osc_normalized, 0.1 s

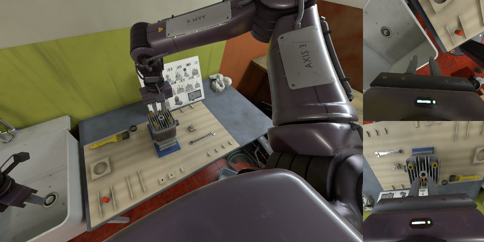R 508 -136 1071, 0 -1 -100, 5 100 -1, 21. L 417 365 972, -4 3 -100, -67 -75 0, 30. Base. Head -28 52. Camera 122 -34 1500, 54 -29 -79, -47 -88 0

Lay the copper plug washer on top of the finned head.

[0.005, -0.001, -0.044, 0.005, -0.002, -0.007, 1.00, 0.000, 0.000, 0.000, 0.000, 0.000, 0.000, 0.45, 0.000, 0.000, 0.000, 0.000, 0.000]
